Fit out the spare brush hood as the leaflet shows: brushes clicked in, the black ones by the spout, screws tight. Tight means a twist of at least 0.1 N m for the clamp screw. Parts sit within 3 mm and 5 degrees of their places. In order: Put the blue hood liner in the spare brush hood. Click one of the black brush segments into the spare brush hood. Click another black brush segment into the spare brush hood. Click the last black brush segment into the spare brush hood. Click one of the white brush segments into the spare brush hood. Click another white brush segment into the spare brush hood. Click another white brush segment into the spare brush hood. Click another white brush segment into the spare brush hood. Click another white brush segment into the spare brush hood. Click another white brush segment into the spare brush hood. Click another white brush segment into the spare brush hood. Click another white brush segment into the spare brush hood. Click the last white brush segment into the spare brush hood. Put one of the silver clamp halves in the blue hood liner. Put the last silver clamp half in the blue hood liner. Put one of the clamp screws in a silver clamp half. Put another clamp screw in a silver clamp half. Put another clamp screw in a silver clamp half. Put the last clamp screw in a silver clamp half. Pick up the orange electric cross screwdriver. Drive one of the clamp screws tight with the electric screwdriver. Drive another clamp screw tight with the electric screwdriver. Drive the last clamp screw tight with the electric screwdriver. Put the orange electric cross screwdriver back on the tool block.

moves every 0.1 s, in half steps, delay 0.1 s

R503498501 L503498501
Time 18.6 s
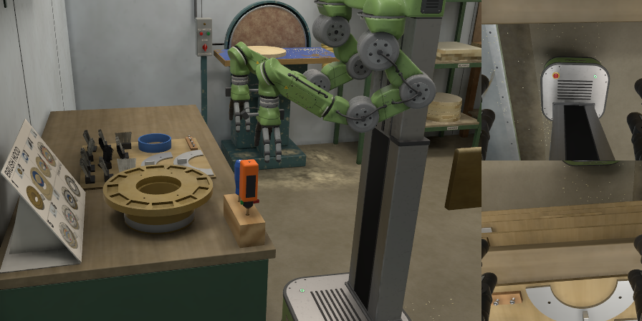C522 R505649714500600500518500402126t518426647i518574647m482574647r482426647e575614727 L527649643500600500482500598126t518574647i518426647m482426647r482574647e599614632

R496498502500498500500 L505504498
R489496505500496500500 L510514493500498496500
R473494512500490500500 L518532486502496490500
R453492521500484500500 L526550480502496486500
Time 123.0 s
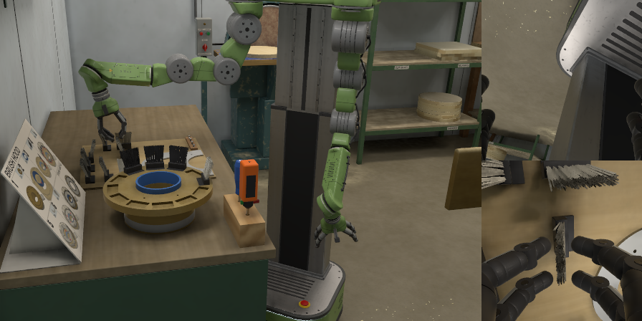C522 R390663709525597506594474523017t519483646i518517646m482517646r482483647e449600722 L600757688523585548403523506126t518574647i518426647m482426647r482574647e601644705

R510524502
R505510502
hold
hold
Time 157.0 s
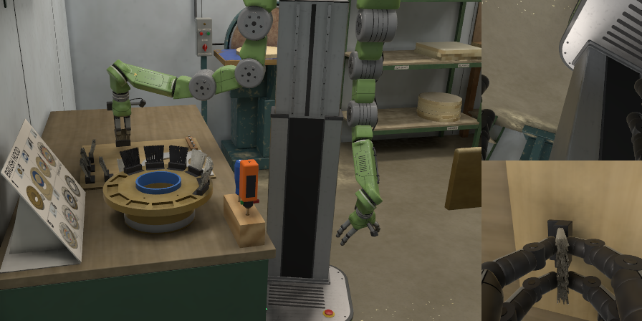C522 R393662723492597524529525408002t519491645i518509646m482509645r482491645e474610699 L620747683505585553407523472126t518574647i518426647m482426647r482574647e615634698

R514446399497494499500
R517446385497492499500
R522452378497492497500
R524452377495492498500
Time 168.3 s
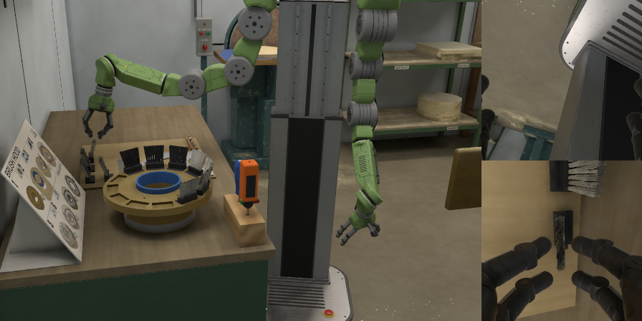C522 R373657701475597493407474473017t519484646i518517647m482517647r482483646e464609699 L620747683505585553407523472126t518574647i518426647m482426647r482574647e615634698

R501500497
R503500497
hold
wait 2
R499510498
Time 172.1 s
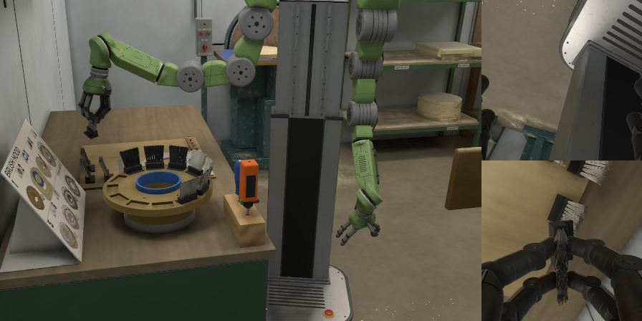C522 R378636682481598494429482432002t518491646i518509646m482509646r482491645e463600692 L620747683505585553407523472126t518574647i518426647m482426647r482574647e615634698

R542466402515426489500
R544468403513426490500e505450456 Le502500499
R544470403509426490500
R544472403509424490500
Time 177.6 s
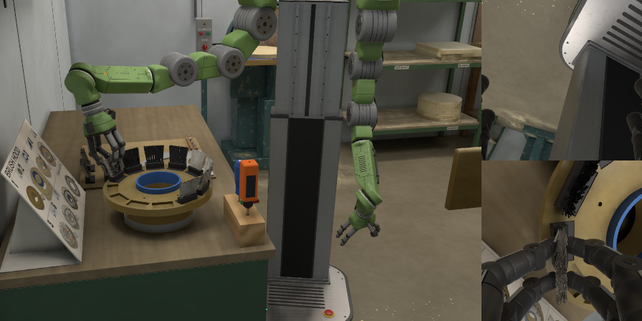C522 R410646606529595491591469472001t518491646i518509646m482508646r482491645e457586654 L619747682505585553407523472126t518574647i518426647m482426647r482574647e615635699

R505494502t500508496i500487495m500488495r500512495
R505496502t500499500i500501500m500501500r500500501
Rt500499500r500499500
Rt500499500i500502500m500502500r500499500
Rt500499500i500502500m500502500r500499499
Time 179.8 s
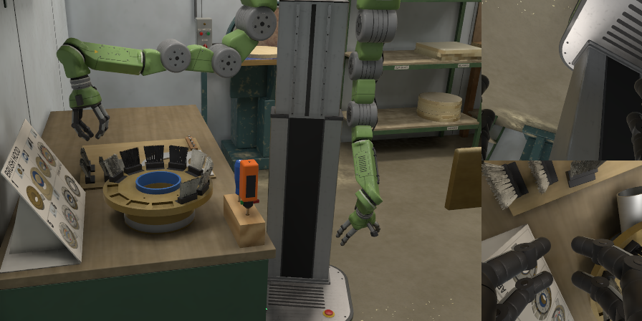C522 R388636639516598494599483496018t518483647i518517647m482517646r482483647e451579669 L619747682505585553407523472126t518574647i518426647m482426647r482574647e615634698

R436542607503478516500
R439550604502478514500
R443552598502478514500
R453550580501482513500
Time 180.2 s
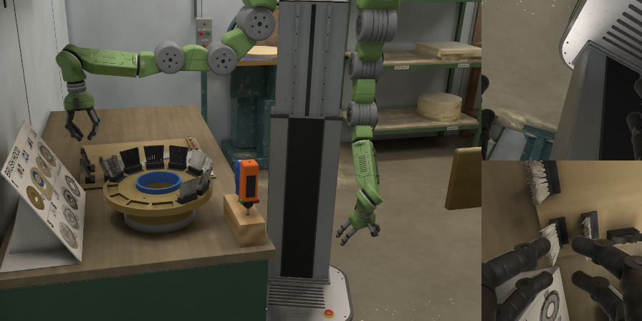C522 R374646662508600498599493513018t518483647i518517647m482517646r482483647e445582679 L620747682505585553407523472126t518574647i518426647m482426647r482574647e615634698

R462544563503486512500
R476532539501492508500
R487520521501496506500
R495510509
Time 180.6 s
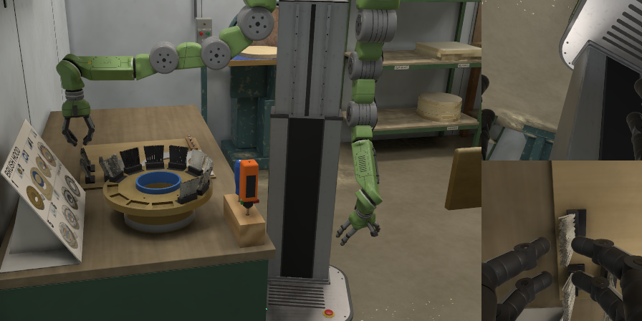C522 R366656676502600499597499524018t518483647i518517647m482517646r482483647e441583685 L619747683505585553407523472126t518574647i518426647m482426647r482574647e615634698

hold
hold
hold
hold
hold
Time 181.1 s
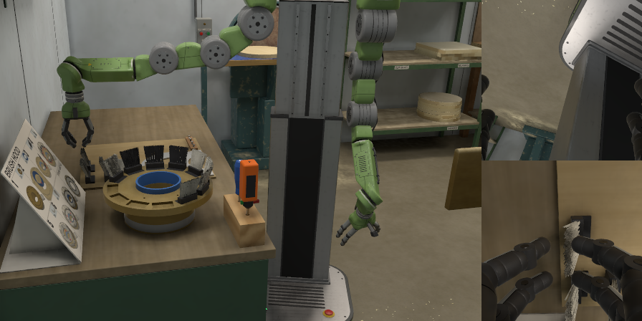C522 R365657677500600500597500525018t518483647i518517647m482517646r482483647e441584686 L620747682505585553407523472126t518574647i518426647m482426647r482574647e615634698

R504498498
R504498498500498500500
hold
R503496501500500500500
hold
R504500500
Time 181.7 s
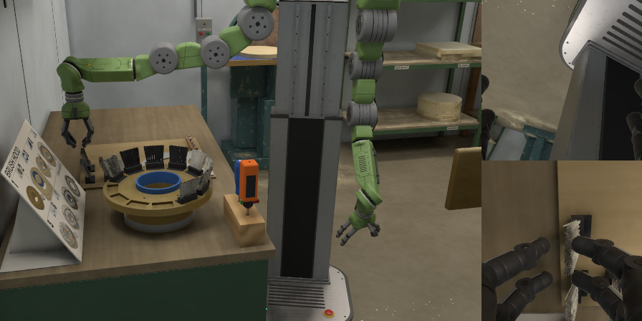C522 R365657677500600500597500525018t518483647i518517647m482517646r482483647e441584686 L620747682505585553407523472126t518574647i518426647m482426647r482574647e615634698

R509510500
R513522501
R516536502
R516542502500502500500
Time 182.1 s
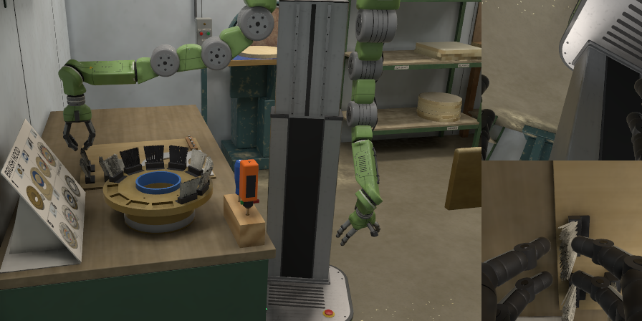C522 R366661677500600500597500525018t518483647i518517647m482517646r482483647e442586686 L620747682505585553407523472126t518574647i518426647m482426647r482574647e615634698

R514536502
R510522502
R505510502
hold
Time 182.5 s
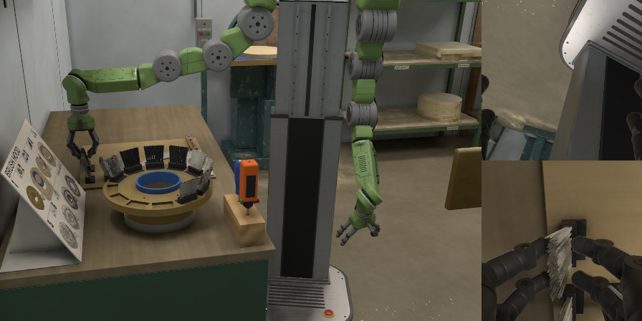C522 R368668677500600500597500524018t518483647i518517647m482517646r482483647e444590686 L619747682505585553407523472126t518574647i518426647m482426647r482574647e615634698

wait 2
Rt500505500i500495500m500496501r500505500
hold
Rt500506500i500495500m500496500r500505500
Rt500506500i500495500m500494500r500505500
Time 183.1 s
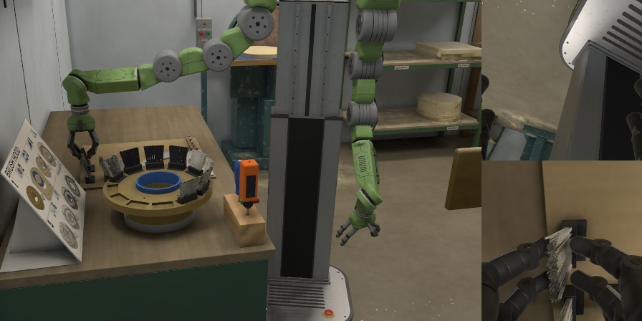C522 R368668677500600500597500524012t518486647i518514647m482515647r482486647e444590686 L620747682505585553407523472126t518574647i518426647m482426647r482574647e615634698

Rt500506500i500495500m500494500r500505500
Rt500500499i500499500r500505500
Rt500507496i500489495m500490495r500510495
Rt500519489i500473484m500474484r500527484
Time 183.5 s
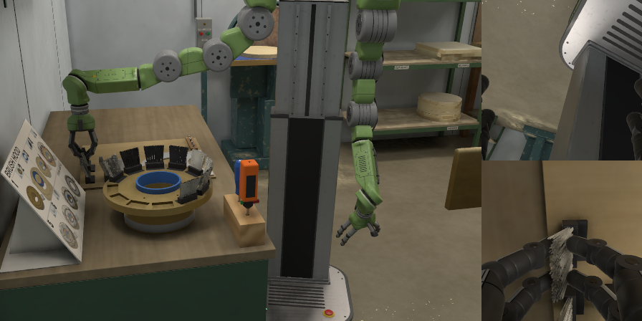C522 R368668677500600500597500524006t518489648i518512648m482511648r482489648e444590686 L620747682505585553407523472126t518574647i518426647m482426647r482574647e615634698

Rt500530482i500460473m500461472r500539472
Rt500531480i500459470m500459469r500541469
R503492501t500530481m500460471r500540471
R502484499
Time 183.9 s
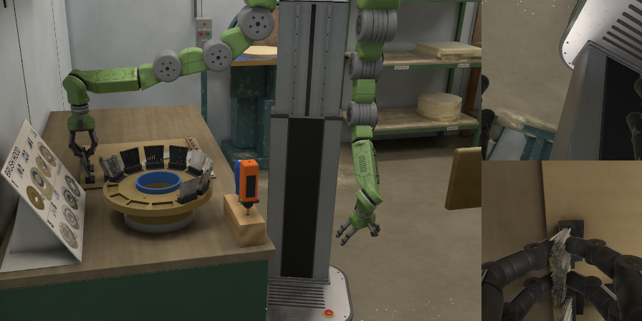C522 R368668677500600500597500524002t518492646i518510646m482509646r482491646e444590686 L620747682505585553407523472126t518574647i518426647m482426647r482574647e615634698

R505468496
R511448491
R520428482
R529410467498500496500
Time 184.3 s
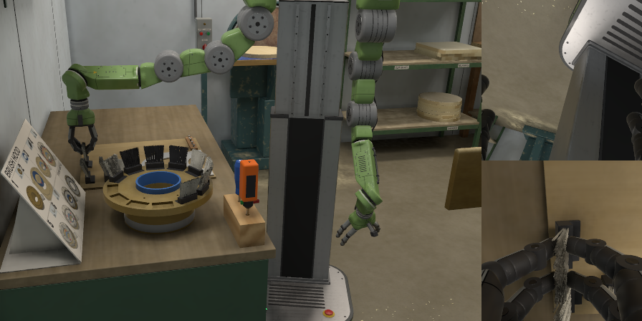C522 R369661676500600500597500524002t518492645i518510646m482510646r482492645e446590686 L619747682505585553407523472126t518574647i518426647m482426647r482574647e615634698

R542404451499500494500
R551408438499500494500
R561416427499498492500
R566422418498498490500
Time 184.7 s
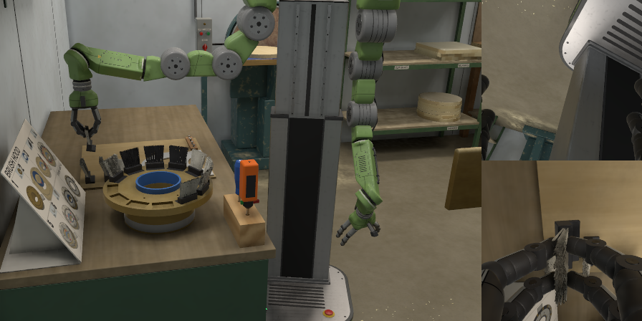C522 R377643667502600499597499524002t518492645i518510646m482510646r482492645e451587682 L620747683505585553407523472126t518574647i518426647m482426647r482574647e615634698

R569428414496500491500
R571434414496500491500
R565444420498500490500
R555456432499500492500
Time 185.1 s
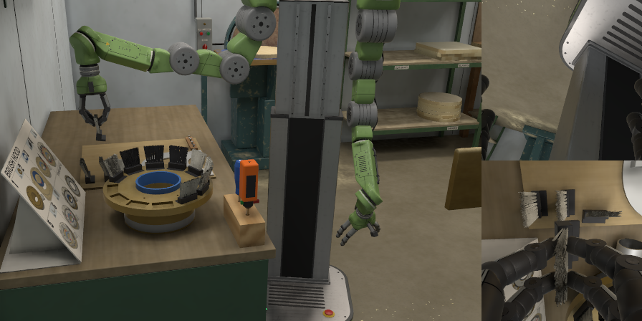C522 R391627649506600497597495525002t518492645i518510646m482510646r482492645e459581675 L620747682505585553407523472126t518574647i518426647m482426647r482574647e615634698

R541468449499500494500
R527482468
R517490484498500496500t500528482m500460470
hold
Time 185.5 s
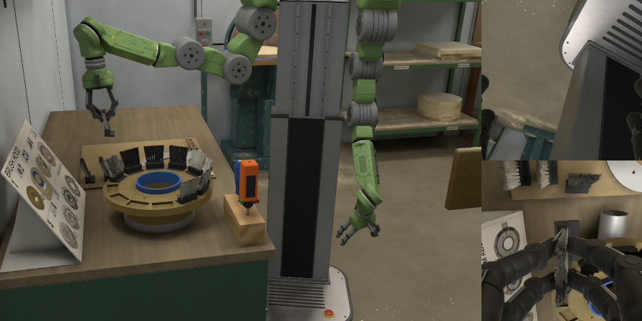C522 R399621637510599496597491524002t518492645i518510646m482510646r482492645e462577670 L620747682505585553407523472126t518574647i518426647m482426647r482574647e615634698

hold
R503498501
hold
B503501500
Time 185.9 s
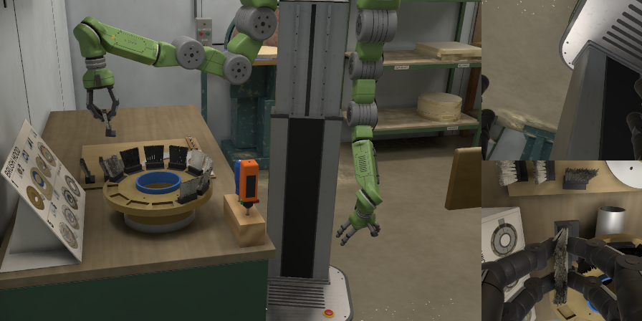C522 R400620636511599496596490524002t518492645i518510646m482510646r482492645e462576669 L619747682505585553407523472126t518574647i518426647m482426647r482574647e615634698

B512504500
B524508500
B535511499
B544514499
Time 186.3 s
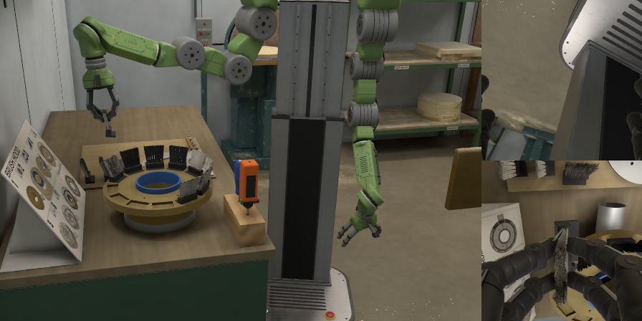C522 R401620633511599495596491525002t518492645i518510646m482510646r482492645e463576664 L620747678505585552407523472126t518574647i518426647m482426647r482574647e616634693

B552517499
Rt500528483i500458469r500538472 B555518499
B554518499
B551517499
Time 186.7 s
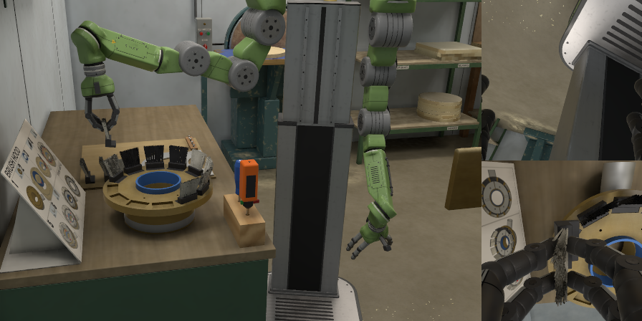C522 R406620610511599496597491524002t518492645i518510646m482510646r482492645e468576643 L625747656505585553407523472126t518574647i518426647m482426647r482574647e621634672

B546515499
B537512499
B525508500
B513504500
